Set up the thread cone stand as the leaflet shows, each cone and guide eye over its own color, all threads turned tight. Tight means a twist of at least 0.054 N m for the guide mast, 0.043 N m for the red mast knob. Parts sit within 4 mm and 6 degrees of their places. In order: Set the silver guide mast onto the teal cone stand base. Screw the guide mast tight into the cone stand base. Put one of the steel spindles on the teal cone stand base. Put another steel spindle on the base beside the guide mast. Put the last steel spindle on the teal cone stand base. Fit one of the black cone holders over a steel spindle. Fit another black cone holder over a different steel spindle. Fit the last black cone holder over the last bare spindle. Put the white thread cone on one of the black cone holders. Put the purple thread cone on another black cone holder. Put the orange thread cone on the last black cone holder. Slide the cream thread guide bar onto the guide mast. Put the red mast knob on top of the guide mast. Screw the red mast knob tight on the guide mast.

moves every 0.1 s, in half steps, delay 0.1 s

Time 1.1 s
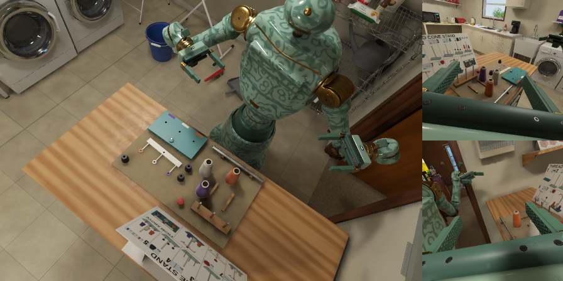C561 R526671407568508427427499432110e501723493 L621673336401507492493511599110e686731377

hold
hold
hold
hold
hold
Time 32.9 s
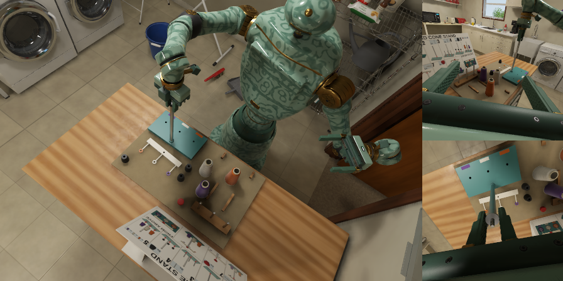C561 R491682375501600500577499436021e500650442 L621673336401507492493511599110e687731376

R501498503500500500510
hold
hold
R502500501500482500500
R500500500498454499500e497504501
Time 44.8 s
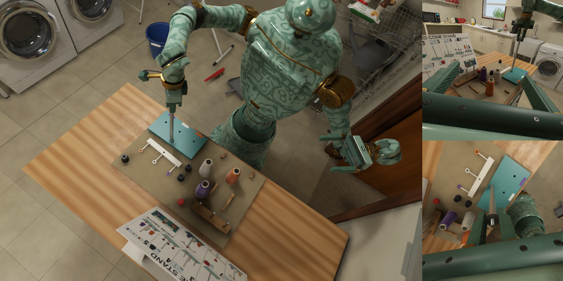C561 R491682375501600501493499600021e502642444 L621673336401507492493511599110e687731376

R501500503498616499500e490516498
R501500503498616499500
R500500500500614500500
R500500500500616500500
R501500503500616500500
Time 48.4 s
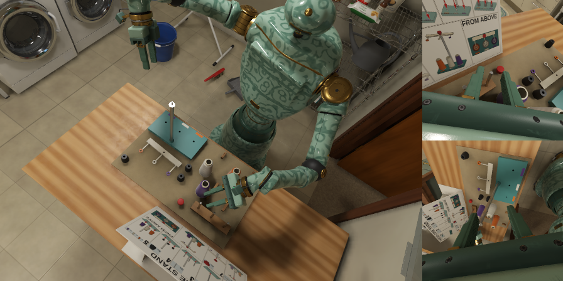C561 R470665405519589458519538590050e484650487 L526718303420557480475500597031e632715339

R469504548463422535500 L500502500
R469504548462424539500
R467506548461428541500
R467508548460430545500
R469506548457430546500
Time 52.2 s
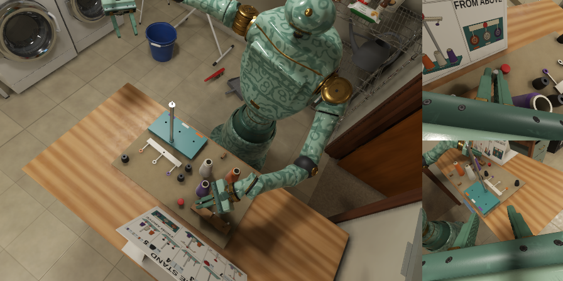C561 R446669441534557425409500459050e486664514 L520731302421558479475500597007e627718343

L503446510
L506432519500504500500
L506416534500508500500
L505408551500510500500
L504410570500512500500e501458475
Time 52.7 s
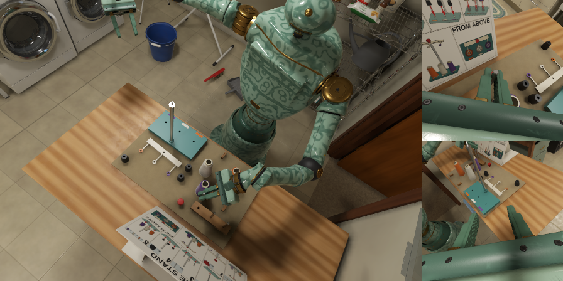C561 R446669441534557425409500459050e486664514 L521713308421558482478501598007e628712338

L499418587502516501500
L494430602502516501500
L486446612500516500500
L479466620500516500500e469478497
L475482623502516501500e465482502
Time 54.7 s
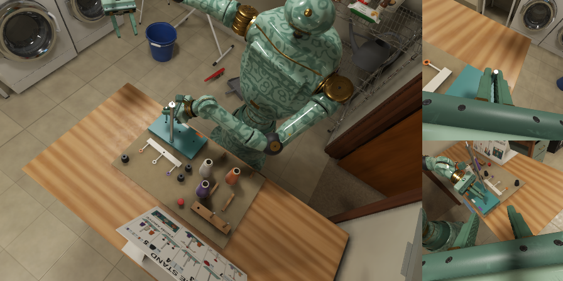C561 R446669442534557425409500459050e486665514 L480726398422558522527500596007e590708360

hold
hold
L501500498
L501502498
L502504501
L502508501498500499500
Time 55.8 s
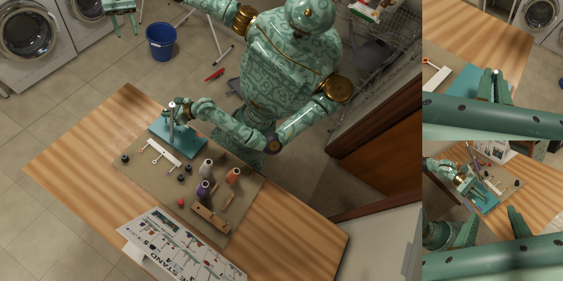C561 R446669441534557425409500459050e486665514 L480729398422558521527500596007e590709362

L500508500
L502508501
L502508501
L501506498
hold
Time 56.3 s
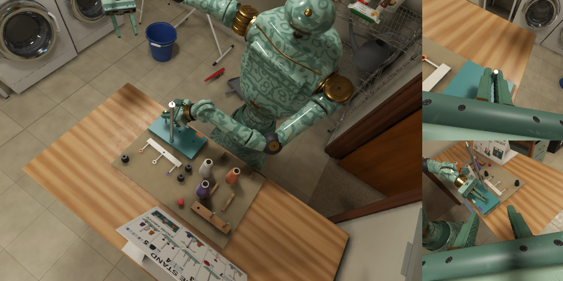C561 R446669442534557425409500459050e486665514 L480732398422558521527500596007e590711362

hold
L502500501500498500523
hold
hold
hold
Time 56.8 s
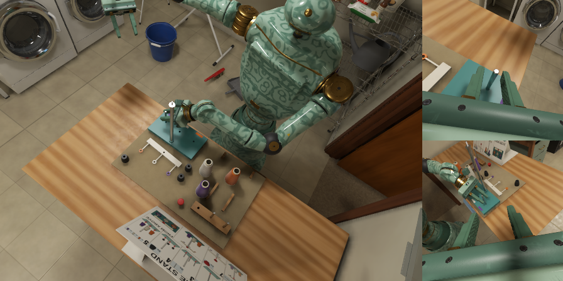C561 R446669441534557425409500459050e486665514 L480732398421558521526500597030e591711362

L503494499
L507486498
L519470494
L535454485
L552444470500496500500
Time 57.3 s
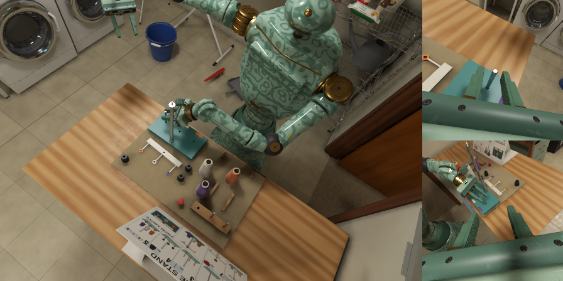C561 R446669442534557425409500459050e486665514 L482729397421558521526500597030e592710360

L564444454500492500500
L573450436500488500500
L577460420500486500500
L577470409500484500500
L577476403500484500500
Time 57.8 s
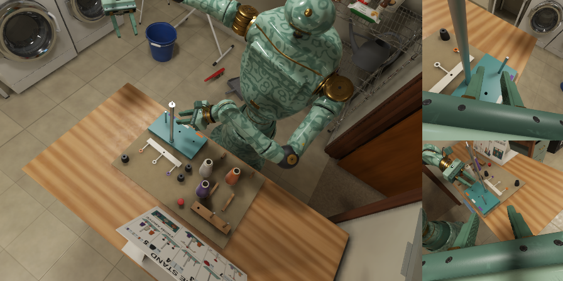C561 R446669442534557425409500459050e486665514 L499716383420558514518500598030e605706345

L572482399500484500500
L569486396501484498500
L568490393501484498500
L566494392500484500500
L562496391500484500500
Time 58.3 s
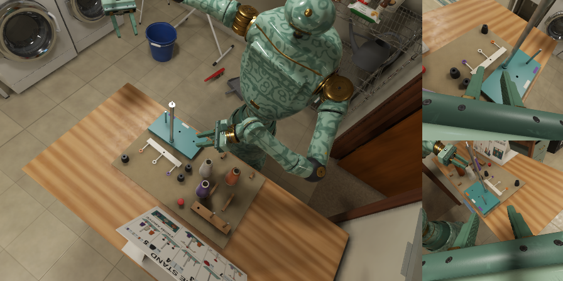C561 R446669442534557425409500459050e486665514 L518711356418558502503500600030e628704333

L558498389500484500500
L555500386500484500500
L552506385500482500500
L545510385500482500500
L536516385500484500500
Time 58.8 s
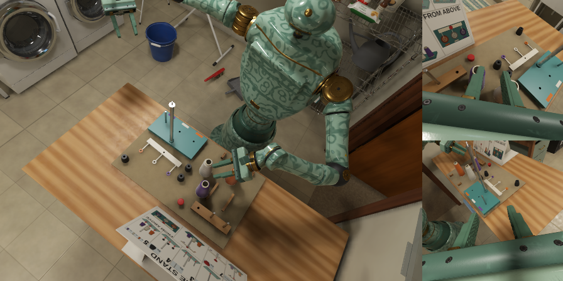C561 R446669442534557425409500459050e486665514 L533711328419557491489500599030e648700330

L522524391498486499500
L507530402498488499500
L494532425500490500500
L488524453
L489514477
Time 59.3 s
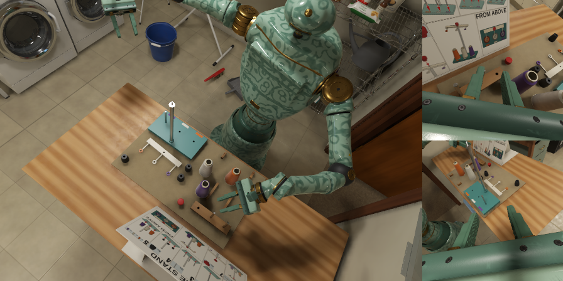C561 R446669441534557425409500459050e486665514 L539718298421558480476500597030e650700330

hold
hold
hold
hold
hold
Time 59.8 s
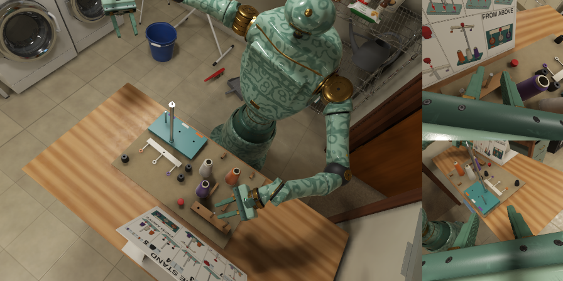C561 R446669441534557425409500459050e486665514 L537720295421558480475500597030e648701330

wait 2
L497508501
L494518500
L488532498
L486542497
L486542497498498499500
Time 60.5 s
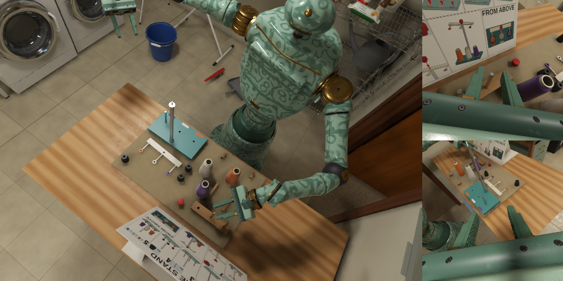C561 R446669441534557425409500459050e486665514 L536724295421558480475500597030e646703331

L488534498
L494522498
L496512499
hold
hold
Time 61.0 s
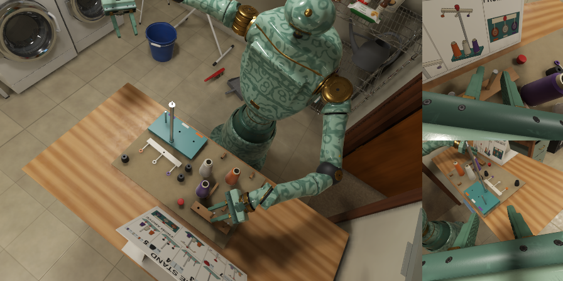C561 R446669441534557425409500459050e486665514 L533732294421558479474501597030e643706333

L502500501500500500470
hold
hold
hold
hold
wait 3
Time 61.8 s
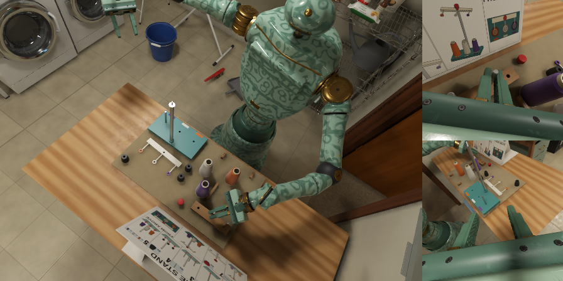C561 R446669441534557425409500459050e486665514 L533733294421558479474501597007e643706333

hold
L503498499
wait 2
L500492500
L500484500
L501472503
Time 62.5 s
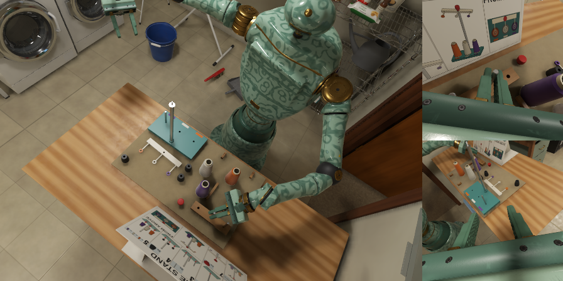C561 R446669441534557425409500459050e486665514 L533732294421558479474501597007e643706333

L500460504
L498440512500504500500
L491426524500506500500
L483416547500510500500
L474412569500514500500
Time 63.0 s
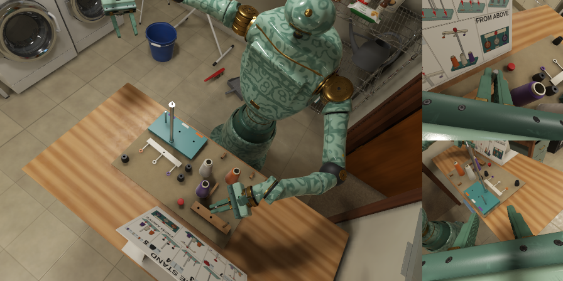C561 R446669441534557425409500459050e486665514 L532717297421558481477501597007e643701330

L466424590500516500500
L458436606500518500500
L455458615502520501500
L452476623502520501500
L453490626499520502500
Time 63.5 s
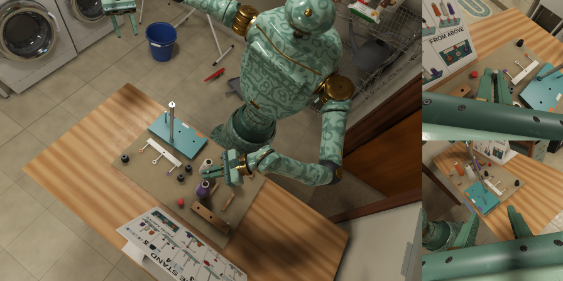C561 R446669441534557425409500459050e486665514 L521701324419558494493500600007e635694329

L452504627500520500500
L453516626500520500500
L452524623502518501500
L455536622502518501500
L455546620500520500500
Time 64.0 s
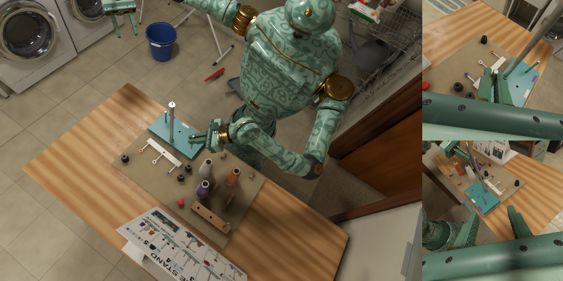C561 R446669441534557425409500459050e486665514 L507704358419558509511500599007e619697334

L461558611500518500500
L465566598499516502500
L473568578501512503500
L480562552502508501500
L491546531500506500500
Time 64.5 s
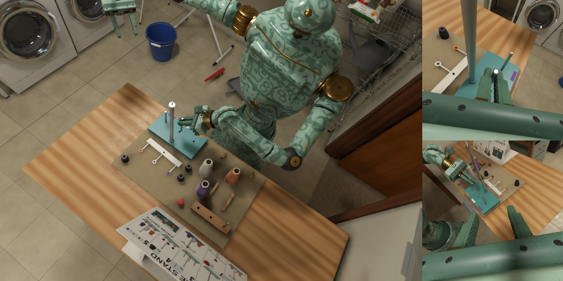C561 R446669442534557425409500459050e486665514 L497721384421558520525500597007e606707345

L498526512
L501512503
hold
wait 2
L501500498
L501502498
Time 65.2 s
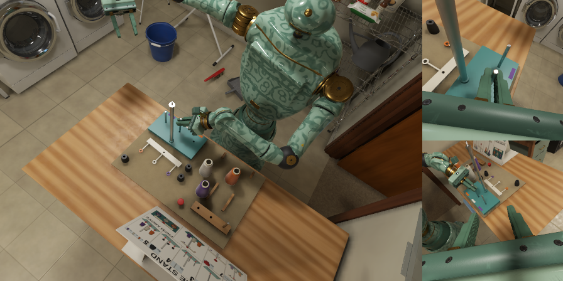C561 R446669442534557425409500459050e486665514 L496726387421557522527500596007e605711348

L500506500
L500508500
L500508500
L502508501
L502508501
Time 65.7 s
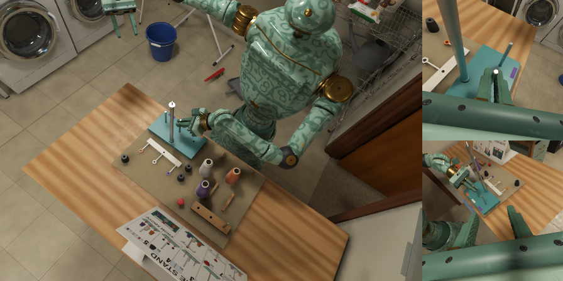C561 R446669442534557425409500459050e486665514 L496728387421558522527500596007e605712348

L500508500
L500510500
L500510500498498499500
L502508501
L502506501500500500500
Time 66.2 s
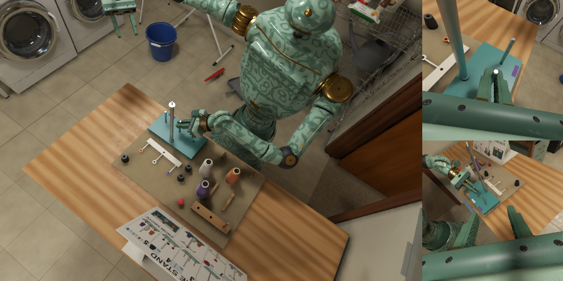C561 R446669442534557425409500459050e486665514 L496731387421558521526501597007e606713349

L500504500
hold
hold
L500500500500500500523
hold
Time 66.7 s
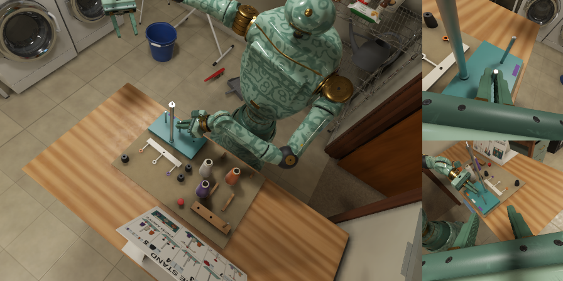C561 R446669442534557425409500459050e486665514 L496732387421558521526500597007e606713349

hold
hold
L502498501
L504492500
L510484497
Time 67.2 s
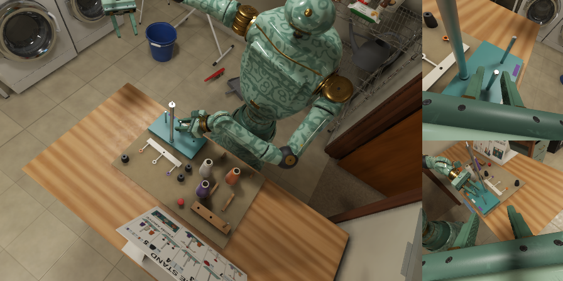C561 R446669442534557425409500459050e486665514 L496732387421558521526500596030e606713349

L517468494
L526456488
L535452475
L543452460
L548456441500498500500
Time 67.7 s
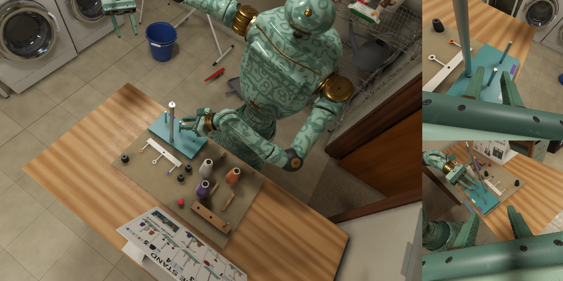C561 R446669442534557425409500459050e486665514 L501723384421558521526500597030e609709344

L551460425
L557468410500498500500
L559476400500498500500
L559480394500498500500
L560482390500498500500
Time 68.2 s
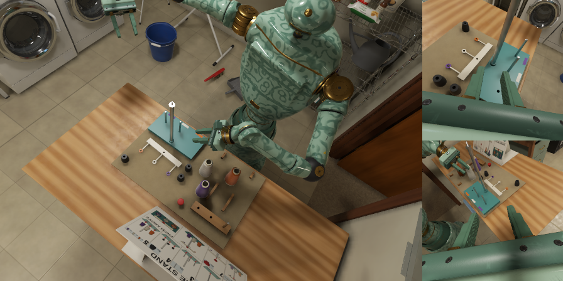C561 R446669442534557425409500459050e486665514 L516714362421558519524501597030e627703334

L562486386500496500500
L559490388
L556492384500498500500
L554496384500496500500
L553500385
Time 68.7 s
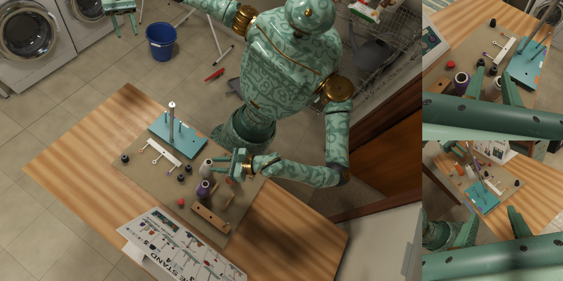C561 R446669442534557425409500459050e486665514 L532710332420557518522500598030e646697329

L553504387500498500500
L550510384500496500500
L546516387
L536526398500498500500
L524534413
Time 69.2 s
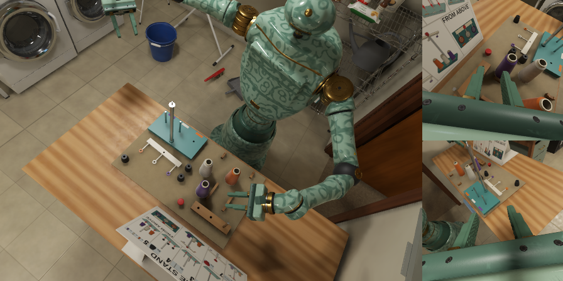C561 R446669441534557425409500459050e486665514 L546713300420557516519500598030e652694328

L514534439498498499500
L504526465
L500514487
L499504497
hold
